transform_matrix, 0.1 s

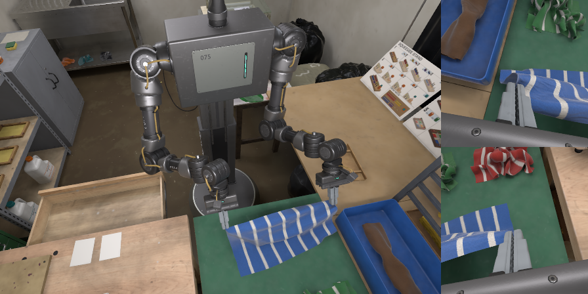R 543 -104 1033, 56 0 -83, 1 -100 1, 2. L 544 322 1016, 56 0 -83, 0 -100 0, 2. Base. Camera 858 -161 1864, -62 11 -77, 22 97 -4
right matrix: 0.828 0.006 0.561 0.543 0.008 -1.000 -0.001 -0.104 0.561 0.006 -0.828 1.033; gripper: 0.002
left matrix: 0.828 0.004 0.561 0.544 0.001 -1.000 0.005 0.322 0.561 -0.003 -0.828 1.016; gripper: 0.002
base: 0.000 0.000 0.000

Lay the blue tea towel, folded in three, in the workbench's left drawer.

right matrix: 0.861 0.007 0.509 0.512 0.008 -1.000 0.000 -0.104 0.509 0.004 -0.861 1.002; gripper: 0.000
left matrix: 0.860 0.004 0.510 0.515 0.001 -1.000 0.005 0.321 0.510 -0.004 -0.860 0.986; gripper: 0.000
